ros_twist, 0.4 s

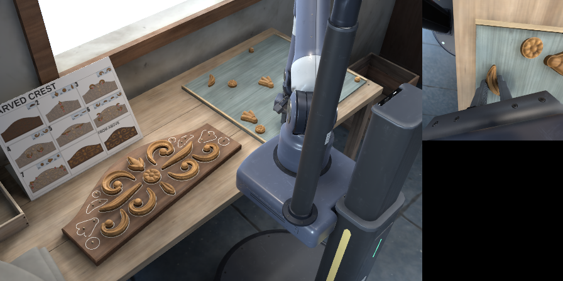R 268 -205 23, -1 0 -100, 92 40 0, 24. Base. Camera -435 801 1136, 53 -48 -70, -67 -74 0

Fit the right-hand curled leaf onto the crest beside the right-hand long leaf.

twist: {linear: {x: -0.001, y: 0.001, z: 0.029}, angular: {x: 0.00, y: 0.00, z: 0.00}}
gripper: {position: 0.000}
cmd_vel: {linear: {x: 0.000, y: 0.000}, angular: {z: 0.000}}
